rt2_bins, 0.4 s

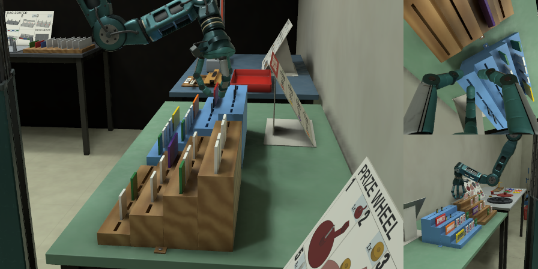R 482 -141 224, 4 1 -100, -18 98 1, 33, tips 0 -25 153, 21 12 152, -22 13 153. Base. Camera 143 -1437 519, 21 93 -30, 97 -22 -1

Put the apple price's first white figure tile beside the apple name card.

0 115 52 133 115 135 128 197 128 128 128 128 128 128 128 128 128 128 128 128
